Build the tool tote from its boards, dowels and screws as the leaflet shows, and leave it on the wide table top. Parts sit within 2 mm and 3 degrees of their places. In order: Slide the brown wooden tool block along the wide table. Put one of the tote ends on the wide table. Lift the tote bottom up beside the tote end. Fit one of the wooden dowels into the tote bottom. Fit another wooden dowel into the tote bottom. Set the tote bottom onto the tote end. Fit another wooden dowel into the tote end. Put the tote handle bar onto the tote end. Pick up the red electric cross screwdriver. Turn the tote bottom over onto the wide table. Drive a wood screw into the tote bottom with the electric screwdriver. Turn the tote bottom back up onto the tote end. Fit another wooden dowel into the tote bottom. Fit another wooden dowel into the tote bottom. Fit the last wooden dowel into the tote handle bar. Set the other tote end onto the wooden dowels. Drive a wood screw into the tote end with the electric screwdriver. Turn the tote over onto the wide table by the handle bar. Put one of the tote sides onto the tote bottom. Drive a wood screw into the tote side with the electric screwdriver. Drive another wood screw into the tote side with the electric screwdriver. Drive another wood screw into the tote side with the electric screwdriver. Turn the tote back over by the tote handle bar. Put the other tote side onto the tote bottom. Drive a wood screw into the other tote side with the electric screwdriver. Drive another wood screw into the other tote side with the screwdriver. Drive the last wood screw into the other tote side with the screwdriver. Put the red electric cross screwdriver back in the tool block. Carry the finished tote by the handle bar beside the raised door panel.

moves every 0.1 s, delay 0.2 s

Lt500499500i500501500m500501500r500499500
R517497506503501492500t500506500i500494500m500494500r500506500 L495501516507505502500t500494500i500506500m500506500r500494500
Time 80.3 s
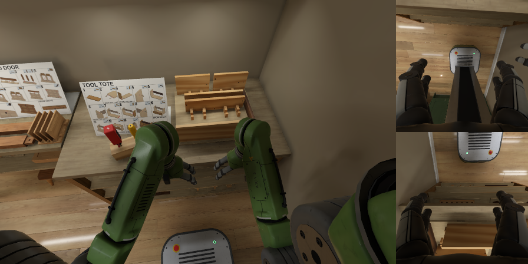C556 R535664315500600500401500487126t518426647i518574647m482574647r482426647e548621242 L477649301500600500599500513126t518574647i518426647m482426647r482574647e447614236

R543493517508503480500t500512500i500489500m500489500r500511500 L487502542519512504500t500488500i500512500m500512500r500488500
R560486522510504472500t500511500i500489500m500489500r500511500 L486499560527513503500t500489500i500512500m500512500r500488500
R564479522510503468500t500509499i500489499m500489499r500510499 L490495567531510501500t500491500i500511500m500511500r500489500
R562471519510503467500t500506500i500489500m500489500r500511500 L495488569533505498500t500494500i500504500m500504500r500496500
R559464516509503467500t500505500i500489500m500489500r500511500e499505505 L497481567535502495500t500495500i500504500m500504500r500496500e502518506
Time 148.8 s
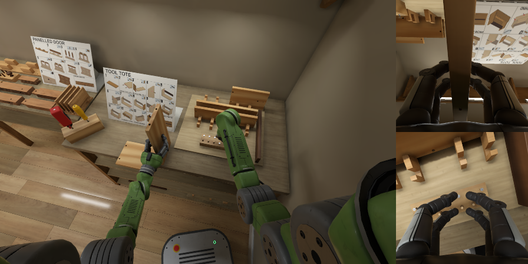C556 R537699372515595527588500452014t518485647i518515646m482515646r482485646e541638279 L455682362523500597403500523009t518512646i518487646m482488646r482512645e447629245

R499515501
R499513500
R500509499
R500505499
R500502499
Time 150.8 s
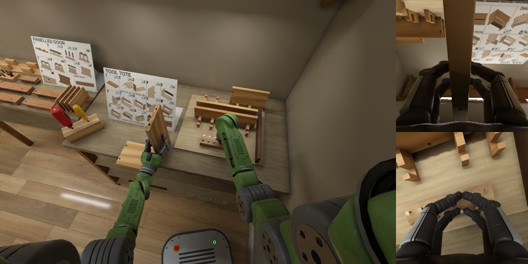C556 R537706373514595528588501452000t518495647i518507647m482510647r482489648e541639280 L455682362523500597403500523009t518512646i518487646m482488646r482512645e447629245

Rr500508497
hold
hold
Rt500503499
hold
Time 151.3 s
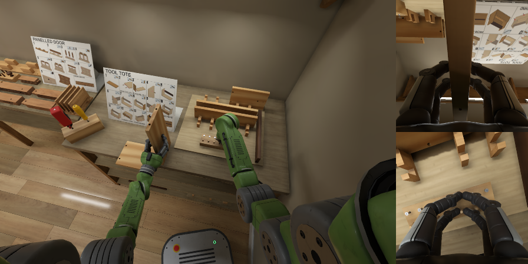C556 R537706373514595528588501452000t518495646i518507646m482509647r482489647e541639280 L455682362523500597403500523009t518512646i518487646m482488646r482512645e447629245

hold
hold
hold
hold
hold
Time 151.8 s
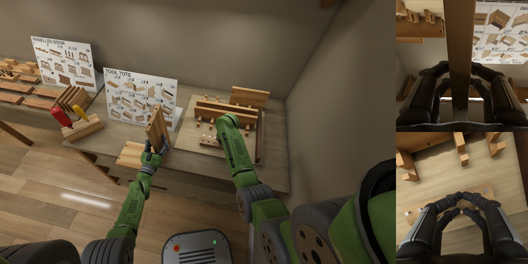C556 R537706373514595528588501452000t518495646i518507646m482509647r482489647e541639280 L455682362523500597403500523009t518512646i518487646m482488646r482512645e447629245

Ri500497498
hold
hold
Rt500502499
hold
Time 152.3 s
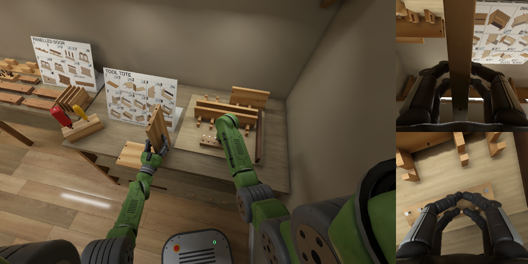C556 R537706373514595528588501452000t518495646i518508646m482509647r482489647e541639280 L455682362523500597403500523009t518512646i518487646m482488646r482512645e447629245

Lm500548459
hold
hold
hold
hold
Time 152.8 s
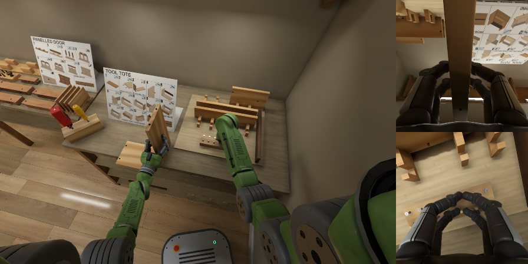C556 R537706373514595528588501452000t518495646i518508646m482509647r482489647e541639280 L455682362523500597403500523009t518512646i518487646m482488646r482512645e447629245

hold
hold
hold
hold
hold
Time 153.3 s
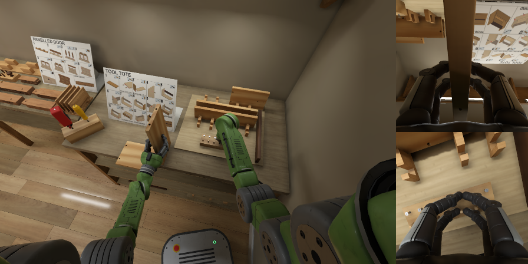C556 R537706373514595528588501453000t518495646i518508646m482509647r482489647e541639280 L455682362523500597403500523009t518512646i518487646m482488646r482512645e447629245

hold
R500496497
R500490497
R500482499
R500478500500499499500t500503499i500496499
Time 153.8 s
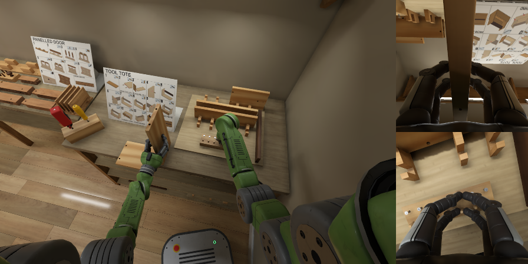C556 R537705372514595527588500453000t518495646i518508646m482509647r482489647e541639279 L455682362523500597403500523009t518512646i518487646m482488646r482512645e447629245

R497474501498492498500
R494470502497484496500
R490463504496477494500
R487459504495473492500
R486459505495472492500i500496498
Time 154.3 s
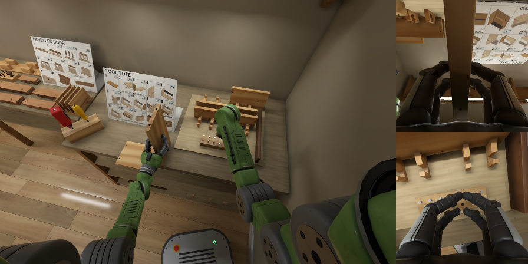C556 R536692373514595527594495467000t518495646i518508646m482509647r482489647e541637280 L455682362523500597403500523009t518512646i518487646m482488646r482512645e447629245

R486462505495471493500
R486464504495471493500t500502498
R487464504495471492500 Lt501467480m499548459r499455466
R488465505495472492500e492489518 Lm499548459r499455466
R488467504495472492500t500502499e492488517 Lr499455466
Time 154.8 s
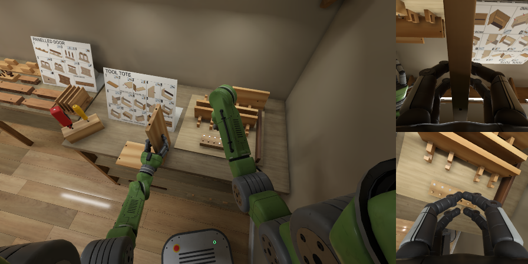C556 R528671376513596526596481520000t518495646i518508646m482509647r482490647e538632286 L455682362523500597403500523009t518512646i518487646m482488646r482512645e447629245

R488470504495472493500i500497499e492487515 Lm499548459r499455466
R488472503495472493500e492486514 Lm499548459r499455466
R488474503495471492500e492487514 Lm499548459r499455466
R486474503495471493500e491487514 Lm499548459r499455466
R486475503495471493500e491486513 Lr499455466
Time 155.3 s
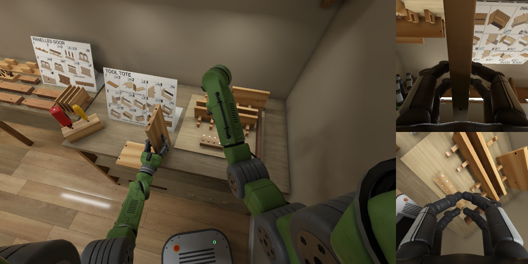C556 R522655378514596525569473567000t518494646i518508646m482509647r482490647e534625293 L455682362523500597403500523009t519512646i518487646m482488646r482512645e447629245

R485476503495471493500e490486512 Lr499455466e500503499
R485479502495472493500e490487511 Lt500467480r499455466
R486480501496472493500t500503499e491487511
R487481502496471493500e492486509 Li499548461
R487482502496471493500
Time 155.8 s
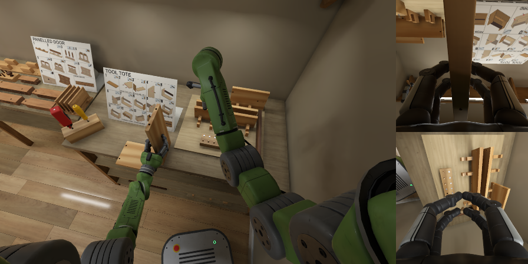C556 R514643380513596524521474594000t518494646i518508646m482509647r482490647e529618300 L455682362523500597403500523009t519512646i518487646m482488646r482512645e447629245

R488483501495472493500
R488483501495472493500
R487484501496472493500
R487485500496471493500
R487485500496471493500
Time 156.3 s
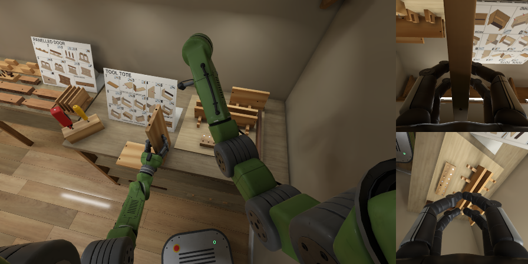C556 R507634381514596523467483593000t518495646i518508646m482509647r482490647e525612304 L455682362523500597403500523009t519512646i518487646m482488646r482513645e447630245

R486484500496471494500
R486486500495472494500
R486486500496472493500
R486486499496471493500
R486487499496471493500
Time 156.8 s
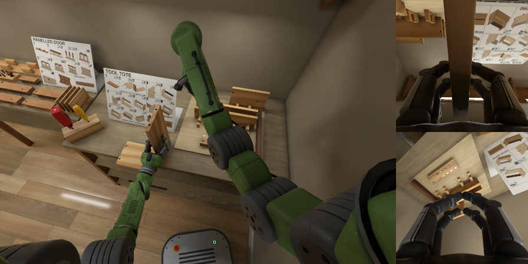C556 R500627382514597522423497563000t518495646i518508646m482509647r482490647e520606307 L455682362523500597403500523009t519512646i518487646m482488646r482513645e447630245

R487489499496471493500
R487490499496471493500
R488490498496471494500
R488490498496471494500
R487491498496471493500
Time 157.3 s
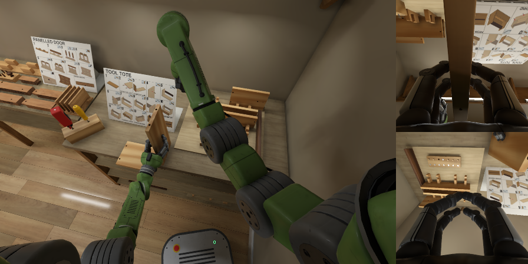C556 R492621382514596522402511514000t518495646i518508646m482509647r482490647e515599309 L455682362523500597403500523009t519512646i518487646m482488646r482513645e448630245

R487492498496472493500
R487493497496472493500
R487493497496471493500
R487494497496471493500
R488494497496471493500
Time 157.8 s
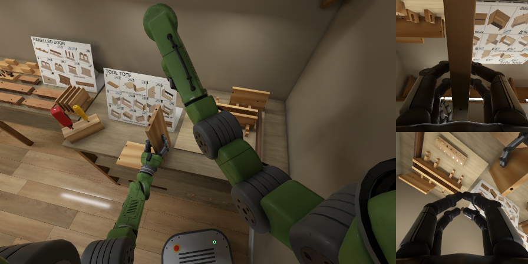C556 R485617381515596522411523461000t518495646i518508646m482509647r482490647e511594310 L455682362523500597403500523009t519512646i518487646m482488646r482513645e448629245

R488496496496471493500
R487497496496471493500t500502499
R488499496496471493500
R488499497496471494500
R488501496496471493500
